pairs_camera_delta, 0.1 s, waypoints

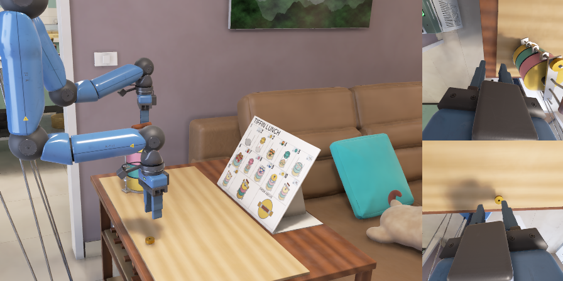R -169 206 1417, -2 95 32, 53 28 -80, 39. L -262 -65 1908, -3 95 31, 22 31 -93, 32. Base. Camera 1539, 3 -95 -31

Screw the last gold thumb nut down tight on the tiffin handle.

R: position x=-9 y=+27 z=-16 rotation rx=-0.7 ry=+1.1 rz=+1.1 | L: position x=-2 y=+2 z=+5 rotation rx=+0.0 ry=-0.6 rz=-0.5 | base forward=+0 left=+0 turn_left=+0.0
